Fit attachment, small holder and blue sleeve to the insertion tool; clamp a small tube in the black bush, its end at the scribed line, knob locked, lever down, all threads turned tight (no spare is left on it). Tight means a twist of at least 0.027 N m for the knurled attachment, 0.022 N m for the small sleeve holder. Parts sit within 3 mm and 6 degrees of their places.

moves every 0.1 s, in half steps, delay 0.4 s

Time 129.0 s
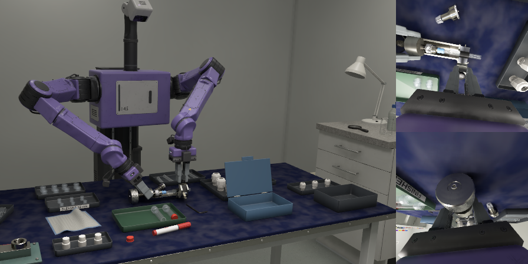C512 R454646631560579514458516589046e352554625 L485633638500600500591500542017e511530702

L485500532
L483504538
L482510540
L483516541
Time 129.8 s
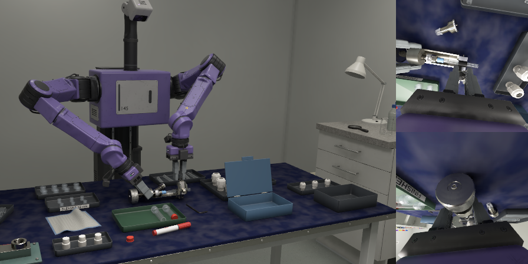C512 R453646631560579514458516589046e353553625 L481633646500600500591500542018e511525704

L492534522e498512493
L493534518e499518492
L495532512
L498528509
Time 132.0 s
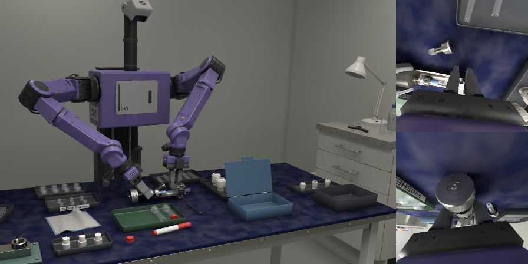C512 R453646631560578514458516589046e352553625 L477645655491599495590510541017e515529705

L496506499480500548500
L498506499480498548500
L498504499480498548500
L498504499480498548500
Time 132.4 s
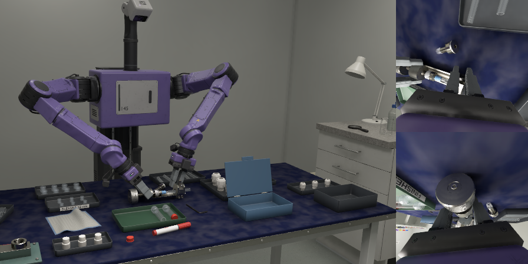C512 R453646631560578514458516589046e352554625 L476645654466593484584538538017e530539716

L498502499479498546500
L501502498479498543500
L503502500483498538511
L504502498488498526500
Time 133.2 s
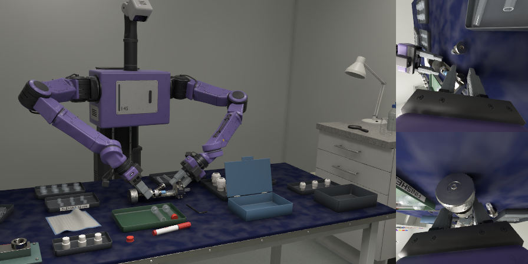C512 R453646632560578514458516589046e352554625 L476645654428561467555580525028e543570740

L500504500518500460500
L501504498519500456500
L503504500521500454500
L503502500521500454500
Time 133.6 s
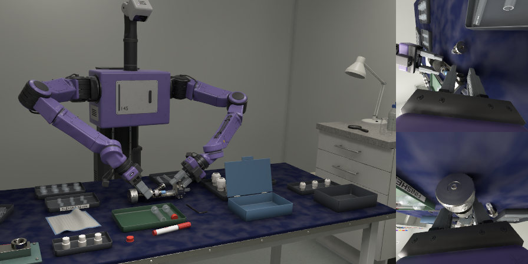C512 R453646632560579514458516589046e352553625 L476645654432566469560575528028e543566738

L506502500521500454500
L506500500521498454500e429408417
L506500500522498453500
L504500501522498453500
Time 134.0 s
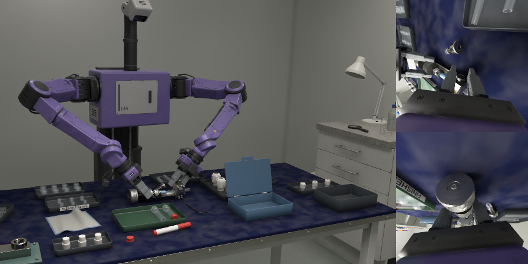C512 R453646632560579514458516589046e352553625 L476645654450583477576555535028e538550725

L504500501522500453500
L504498501521500454500
L504496501521500454500
L504496501520500459500
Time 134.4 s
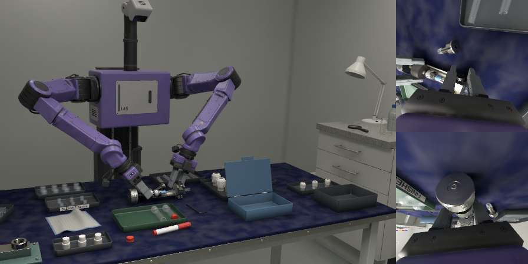C512 R453646632560579514458516589046e352553625 L476645654473595487586530540028e526536712

L503496500517500465500
L503498500512500476500
L502498501506500487500
L502500501
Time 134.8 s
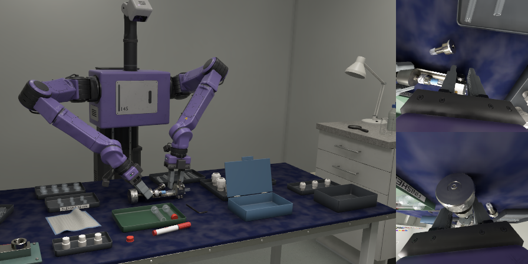C512 R453646632560579514458516589046e352553625 L477645655497600498591503542028e511529703

L502500501501500498472
L501500498500500500500e506506500
L503500500
hold
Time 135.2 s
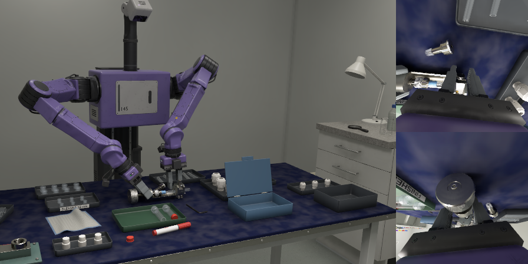C512 R453646632560579514458516589046e352553625 L477645655508600503590491542028e504527699

L503500500499500502500
L502502501495500512500
L500504500490500521500
L500504500485500532500
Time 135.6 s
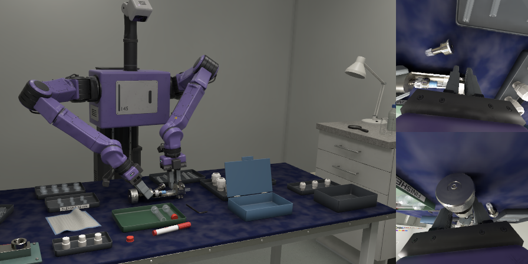C512 R453646632560579514458516589046e352553625 L477645655508600503590491542017e504528699

L500504500482500540500
L498506499481500544500
L497506500479500546500
L497506500481500547500e597566568
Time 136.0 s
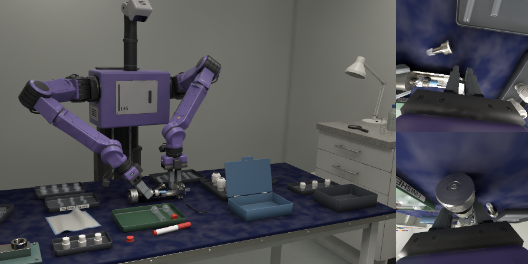C512 R453646632560579514458516589046e352553625 L477645654500600499591501542017e510528702

L497506500481498547500
L497506500481498547500
L497506500479498546500
L497506500481500544500
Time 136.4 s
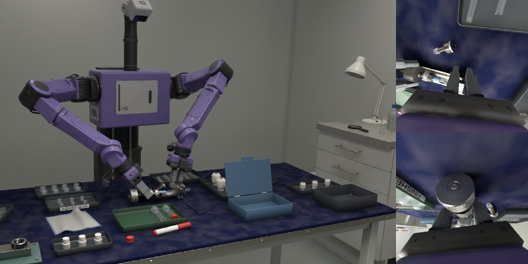C512 R453646632560579514458516589046e352553625 L477645654476596488588527540017e524534711

L497504500481500544500
L500504500481500544500
L500502500481498544500
L502502501480498541500
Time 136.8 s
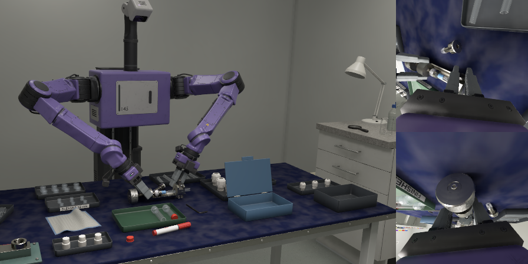C512 R453646632560579514458516589046e352554625 L476645654452585478577553535017e537548724

L503500500482498537500
L504500501488498526500
hold
hold
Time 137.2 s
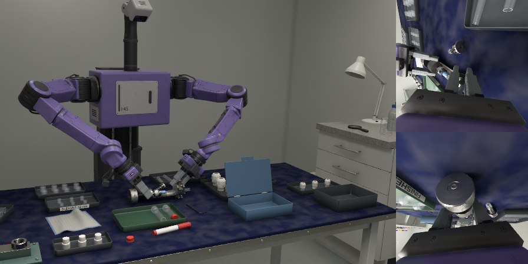C512 R453646632560579514458516589046e352554625 L476644654434569470562573529017e543564736

hold
hold
L504502501500500500511
hold
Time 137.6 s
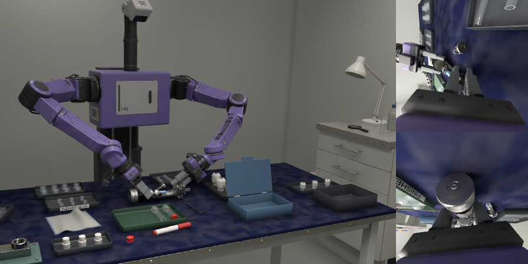C512 R453646632560579514458516589046e352554625 L476644654427559466554581525017e543571741

hold
hold
L504496501
L513488506
L521482510501500496500e507486516
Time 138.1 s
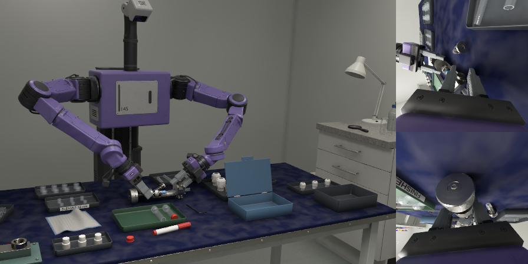C512 R453646632560579514458516589046e352554625 L476644654427559466554581525028e543571741

L522478511506500487500e509466511
L518478507512500476500
L510482503516500466500
L503484500520500459500
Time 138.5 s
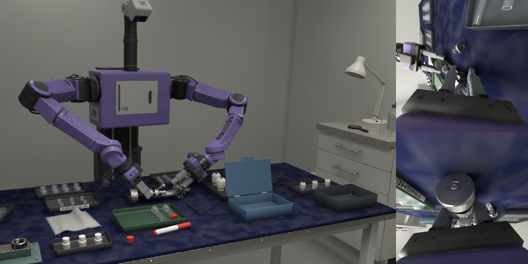C512 R453646632560579514458516589046e352554625 L478643655427559466554580525028e544570743

L500486500521500454500
L498486499522500453500
L501486498522500453500e456396420
L500486497522500453472e446400422
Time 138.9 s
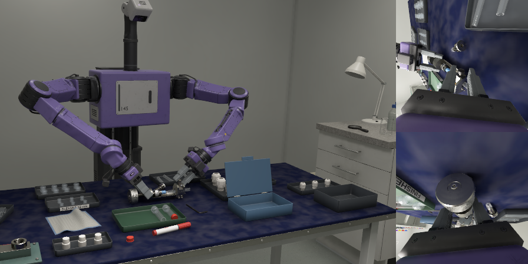C512 R453646632560579514458516589046e352554625 L480640656437572471565569530028e544560739

L499486492522500453500e434410420
L495488490522500453500e421416417
L492488488522500453500e413428417
L492486485521500454500
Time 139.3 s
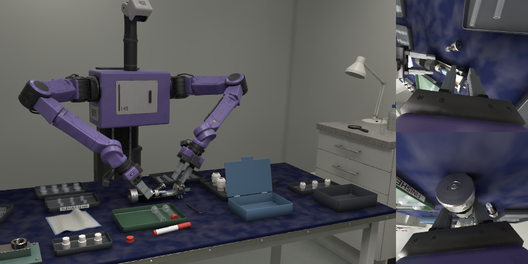C512 R453646632560579514458516589046e352553625 L479638656458588480580547537010e538543727

L490486484519500456500
L497486476517498462500
L507488467512500474500
L517492456507500485500
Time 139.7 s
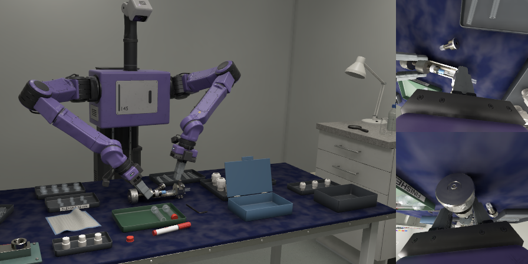C512 R453646632560579514458516589046e352553625 L478636654482598492589520541000e526531714

L523498449
L524506447e494532482
L524510447e497538482
L523512449e499540483
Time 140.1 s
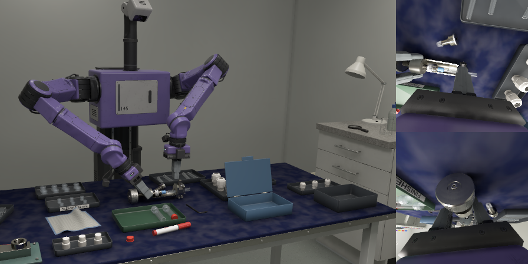C512 R453646632560579514458516589046e353553625 L479634650499600499591501542000e514527706

L523512451
L521512457
L517510465
L512510474
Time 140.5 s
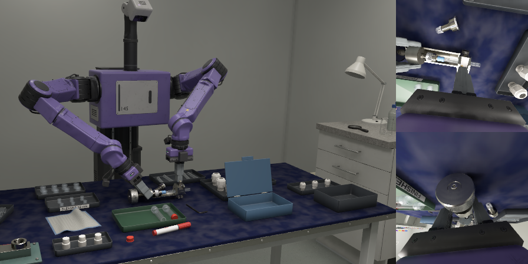C512 R453646632560579514458516589046e352553625 L482635641500600500591500542000e513532703

L507514485
L502520494
L501524498
L500526503
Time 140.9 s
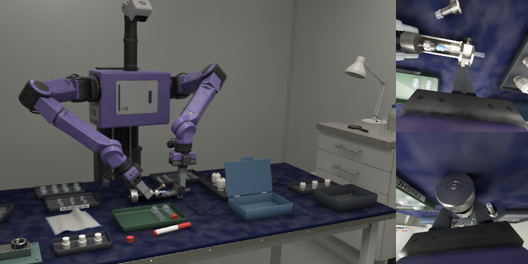C512 R453646632560579514458516589046e352553625 L485636635500600500591500542000e512537701

L499530504
L499532504
L499530504
L499532504
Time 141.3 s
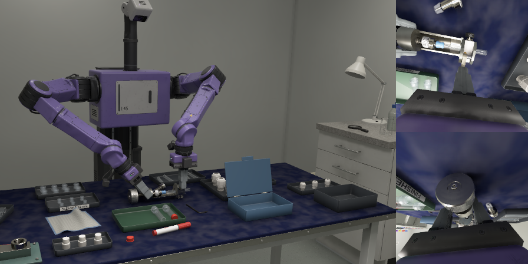C512 R453646632560579514458516589046e352553625 L485638634500600500591500542000e512538700

hold
hold
hold
hold
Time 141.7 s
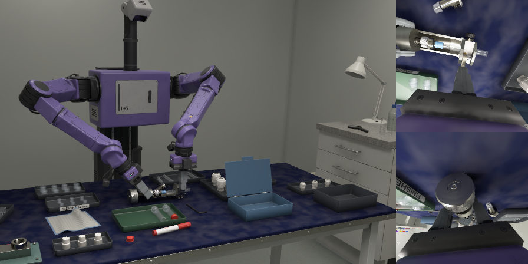C512 R453646632560579514459515590046e353554625 L486639634500600499591500542000e512538700

L499526504
L499520504
L500508503
R503502497496496499520 L500496503
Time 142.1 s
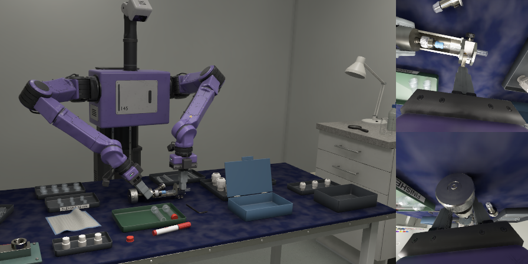C512 R453646632560579514459515590046e353554625 L486639634500600499591500542000e512538700

L502478501e508486509
R501502498498498499500 L507456504499500502540e517476517
R500498500 L521434515496500507540
R499496502500500500504 L538422530494500513540
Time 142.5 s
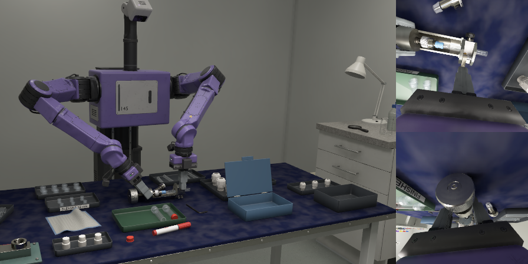C512 R453646632560579514458516590055e352553625 L485639634500600500591500542000e512538700

R494490500 L554418544492500519529
R490482499 L565418550490500521500
R480468496 L560430547492500519500e575474594
R471454494 L547446538494500516500
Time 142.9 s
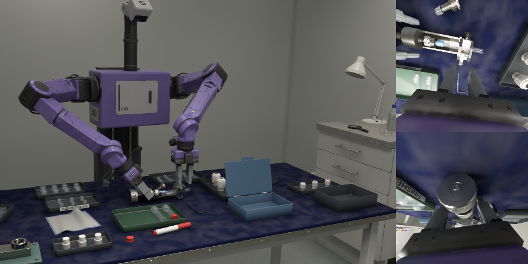C512 R453646631560579514458516589070e352554625 L488631636497600498591503542040e516533705

R462440491 L527468523497500510500
R458430490 L514484512
R455420491
R455412491e418490540
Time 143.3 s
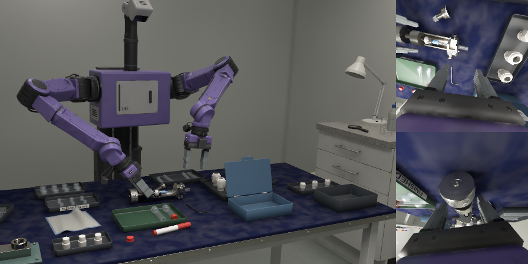C512 R451642631560579514458517589070e348552626 L498619643487599493590515541059e528528719

R461420493e431496538
R468436494
R481460494
R491482498
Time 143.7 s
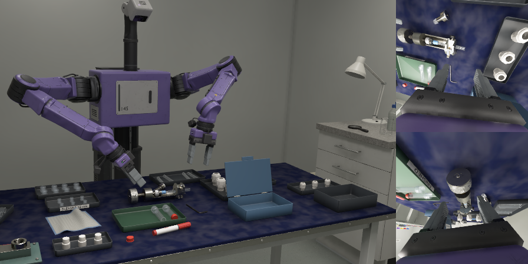C512 R444630629560579514458517589070e337548631 L499617645484598492589517541059e530527722

hold
hold
R500500500
hold
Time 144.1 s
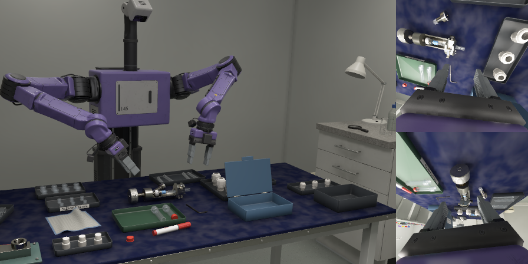C512 R440622628560579514458517589070e330548635 L499617645484598492589517542059e530528722

hold
hold
hold
hold
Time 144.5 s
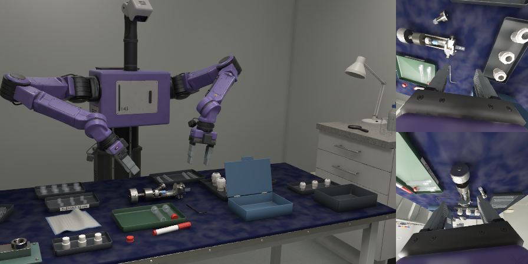C512 R440622629560579514458516589070e330548635 L499617645484598492589517542059e530528722

hold
hold
hold
hold
